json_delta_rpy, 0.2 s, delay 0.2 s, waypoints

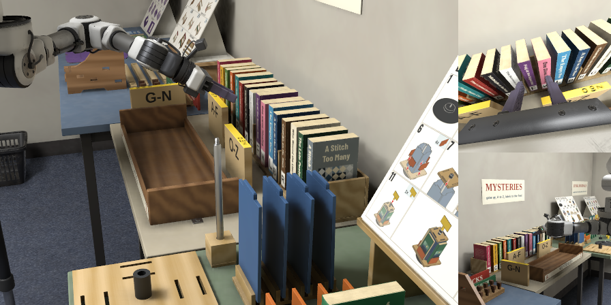R 769 -58 191, 85 -10 -52, -10 -99 4, 44. Base. Camera 355 -1510 630, 25 89 -37, 96 -28 -2

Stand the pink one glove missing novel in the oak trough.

{"arm": {"position": {"x": 15.9, "y": -37.5, "z": -26.4}, "rotation": {"roll": 2.3, "pitch": -1.5, "yaw": 4.2}}, "base": {"forward": -0.5, "left": 0.5, "turn_left": 0.0}}
